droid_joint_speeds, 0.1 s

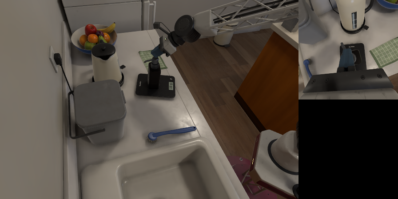R joints -3 -2 26 98 49 24 114, 857 99 221, 62 34 -71, 48 -88 0, 0. Camera 545 780 790, 27 -57 -78, -88 -48 5

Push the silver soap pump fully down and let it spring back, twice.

[0.00, 0.00, 0.05, 0.00, 0.08, -0.03, -0.09, 1.00]
